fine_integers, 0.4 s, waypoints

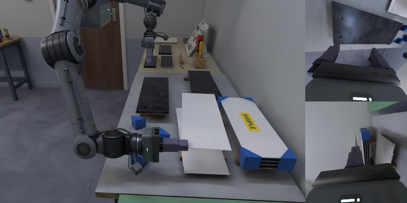R 453 -648 130, 100 2 1, 1 -3 -100, 0. L 308 2 180, 0 -38 -93, 1 -93 38, 94. Base. Camera 389 -1183 554, -5 88 -46, 100 6 0
45349,-64845,13045,-12316,11736,-12180,38,30815,172,18011,27523,84,30,9400,0,0,0

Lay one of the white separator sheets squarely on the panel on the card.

36051,-54515,17093,-11011,12125,-14829,32,30814,185,18008,27526,86,36,9400,10,3,0
